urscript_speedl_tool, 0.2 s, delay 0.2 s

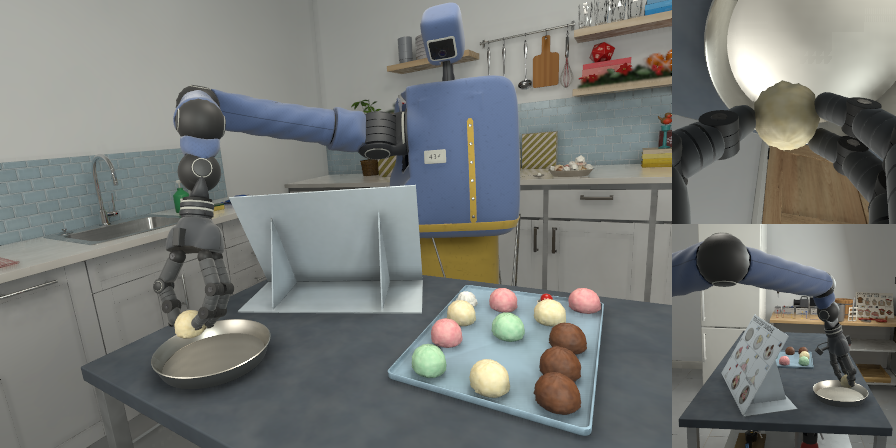R -290 282 668, -11 94 -32, 94 0 -33, 41, tips 0 -32 176, 15 32 178, -15 30 177. Camera 371, -2 20 98, 100 9 0

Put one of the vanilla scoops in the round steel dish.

speedl(in_tool([0.031, 0.001, 0.092, 0.00, 0.00, 0.00]), a=5)
rq_move(212)
set_thumb([0.000, -0.020, 0.012])
set_index([0.000, 0.023, 0.006])
set_middle([0.000, 0.017, 0.005])
